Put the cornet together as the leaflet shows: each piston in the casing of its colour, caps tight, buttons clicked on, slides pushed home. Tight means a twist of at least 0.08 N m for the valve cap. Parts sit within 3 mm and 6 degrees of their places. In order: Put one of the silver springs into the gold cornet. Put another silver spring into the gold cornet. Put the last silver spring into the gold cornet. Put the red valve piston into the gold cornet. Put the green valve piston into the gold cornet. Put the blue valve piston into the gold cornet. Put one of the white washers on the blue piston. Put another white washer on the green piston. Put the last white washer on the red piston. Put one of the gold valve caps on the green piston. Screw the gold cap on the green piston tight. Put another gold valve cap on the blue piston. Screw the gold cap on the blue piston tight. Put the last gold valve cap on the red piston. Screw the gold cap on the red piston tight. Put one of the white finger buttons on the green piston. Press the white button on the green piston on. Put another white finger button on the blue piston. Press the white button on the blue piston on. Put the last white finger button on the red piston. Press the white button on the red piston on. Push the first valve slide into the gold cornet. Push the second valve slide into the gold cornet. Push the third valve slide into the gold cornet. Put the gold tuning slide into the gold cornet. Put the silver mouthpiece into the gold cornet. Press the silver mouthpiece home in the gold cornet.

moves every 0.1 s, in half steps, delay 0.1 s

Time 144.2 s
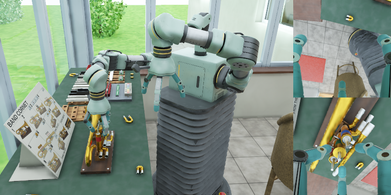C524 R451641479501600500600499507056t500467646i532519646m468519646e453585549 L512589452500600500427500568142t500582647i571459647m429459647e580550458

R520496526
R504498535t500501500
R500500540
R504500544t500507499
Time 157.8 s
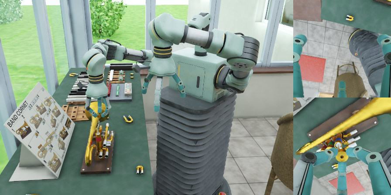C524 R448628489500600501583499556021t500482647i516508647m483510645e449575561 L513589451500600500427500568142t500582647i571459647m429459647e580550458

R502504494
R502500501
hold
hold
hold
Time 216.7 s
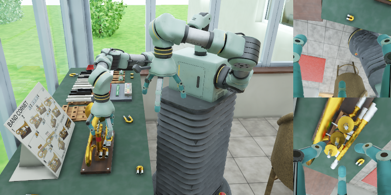C524 R455641475499600500600501507062t500456648i532519647m468519647e456582546 L513589451500600500426500568142t500582647i571459647m429459647e581549457

Rt500515497
Rt500516497
Rt500516496
Rt500517496
Rt500517496
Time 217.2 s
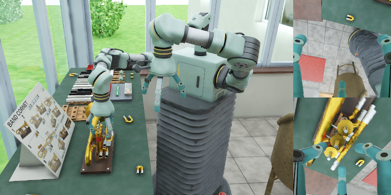C524 R455641475499600500600501507061t500459647i532519647m468519647e455582547 L513589451500600500426500568142t500582647i571459647m429459647e581549457

Rt500518496
hold
R513496506t500518496
R515496508t500519495
R515496508
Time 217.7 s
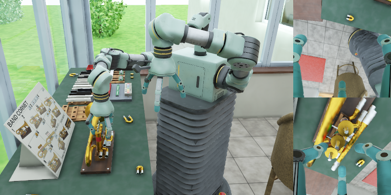C524 R454641476499600500600501506060t500460647i532519647m468519647e455582547 L513589451500600500426500568142t500582647i571459647m429459647e581549457

R515496508t500519495
hold
Rt500519495
hold
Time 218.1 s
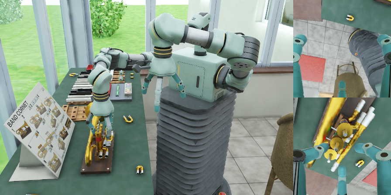C524 R454641477499600500600501506058t500462647i532519647m468519647e454582548 L513589451500600500426500568142t500582647i571459647m429459647e581549457

hold
R516498509t500518494
R512498516
R495498514t500518494
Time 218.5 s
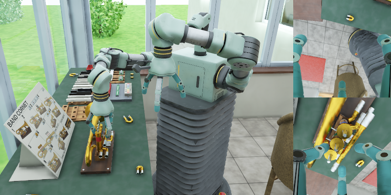C524 R454641477499600500600501506058t500463647i532519647m468519647e454582548 L513589451500600500426500568142t500582647i571459647m429459647e581549457

R476496503
R477496475t500514496
R493496454t500509497
R520496456t500502500
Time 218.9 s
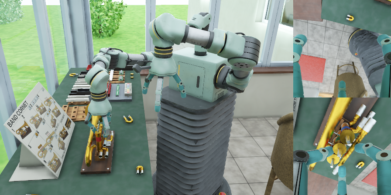C524 R451641478500600500600500506050t500475643i532519647m468519647e454582548 L513589451500600500426500568142t500582647i571459647m429459647e581549457

R542498476t500499500
R540498506t500498501
R530496526t500500499
R517498541t500503500
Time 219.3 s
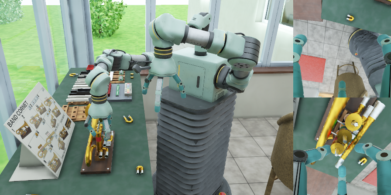C524 R454641472499600500600501507055t500466646i532519647m468519647e458582543 L513589451500600500426500568142t500582647i571459647m429459647e581549457

R509498548t500507499
R488498538
R471498517t500513498
R471498485t500510498
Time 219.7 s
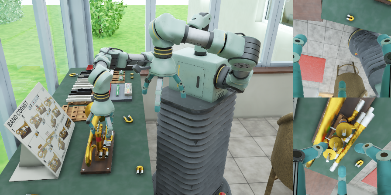C524 R455641478499600500600501507059t500461647i532519647m468519647e454582549 L513589451500600500426500568142t500582647i571459647m429459647e581549457

R485500463
R508500467t500495501
R523498483t500493501
R531496501t500493501
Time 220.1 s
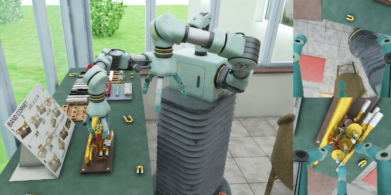C524 R451641474500600500600500507053t500470645i532519647m468519647e457583545 L513589451500600500426500568142t500582647i571459647m429459647e581549457

R530494508
R523496510
hold
R511498509t500506499
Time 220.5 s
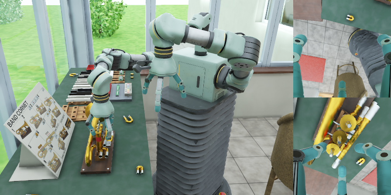C524 R455641474499600500600501507061t500458647i532519647m468519647e457582545 L513589451500600500426500568142t500582647i571459647m429459647e581549457

R508498512t500508499
R507498514t500510499
R507498517t500511499
Rt500513498
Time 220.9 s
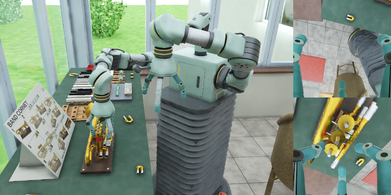C524 R456641474499600499600501507062t500456647i532519647m468519647e456582546 L513589451500600500426500568142t500582647i571459647m429459647e581549457

Rt500514498
Rt500515498
Rt500515497
Rt500516497
